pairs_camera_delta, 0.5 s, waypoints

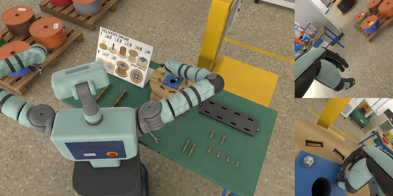R 203 -114 1413, 1 57 82, 84 -45 31, 2, tips 15 28 90, 16 49 91, 6 36 60. L -597 -147 1262, 1 57 82, 93 30 -23, 27, tips 13 -20 104, 18 -59 105, 3 -59 105. Base. Camera 1289, -1 -57 -82

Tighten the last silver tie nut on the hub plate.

R: position x=-3 y=+0 z=+0 rotation rx=+1.0 ry=+35.8 rz=+51.1 grip=-2 thumb thumb_x=+2 thumb_y=+12 thumb_z=-7 index index_x=+2 index_y=-13 index_z=-8 middle middle_x=+0 middle_y=+0 middle_z=-4 | L: position x=-1 y=+0 z=+1 rotation rx=+0.0 ry=+0.1 rz=+0.0 grip=+1 thumb thumb_x=+0 thumb_y=+0 thumb_z=+0 middle middle_x=+0 middle_y=+1 middle_z=+0 | base forward=+0 left=+0 turn_left=+0.0
